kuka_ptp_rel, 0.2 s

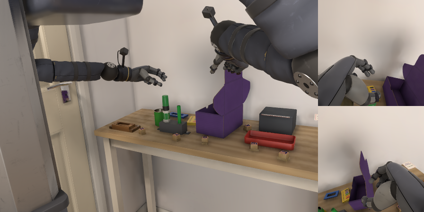R joints 16 34 -50 118 -6 -47 105, 499 -31 284, 31 72 -62, 94 -33 10, 23, tips 15 19 125, 15 70 125, 7 44 75, -10 40 66, -21 39 60. L joints -11 34 -5 98 83 -11 4, 526 271 219, 50 -69 -52, -87 -43 -26, 44, tips 15 -17 124, 24 -75 125, 7 -77 125, -10 -40 65, -21 -39 59. Torso joints 895. Base. Camera -193 -458 389, 67 70 -26, 71 -70 -7

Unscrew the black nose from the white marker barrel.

R: PTP_REL {A1 8.03, A2 -2.75, A3 -7.07, A4 -4.47, A5 7.87, A6 -3.90, A7 -8.77}
R: GRIP(18.8)
R: SET_thumb({thumb_x 0.1, thumb_y 5.9, thumb_z 0.8})
R: SET_index({index_x 0.1, index_y 0.0, index_z 0.7})
R: SET_middle({middle_x 0.0, middle_y -0.1, middle_z -1.0})
R: SET_ring({ring_x 0.0, ring_y 0.9, ring_z 0.2})
R: SET_little({little_x -0.2, little_y 0.0, little_z -1.0})
L: PTP_REL {A1 6.39, A2 3.44, A3 -5.43, A4 -0.02, A5 -11.01, A6 -7.35, A7 -2.64}
L: GRIP(45.3)
L: SET_thumb({thumb_x 0.0, thumb_y 5.6, thumb_z 0.8})
L: SET_index({index_x 0.0, index_y -4.6, index_z 0.7})
L: SET_middle({middle_x 0.5, middle_y -3.4, middle_z 0.7})
L: SET_ring({ring_x 0.0, ring_y -1.2, ring_z 2.7})
L: SET_little({little_x 0.0, little_y 0.0, little_z 2.0})
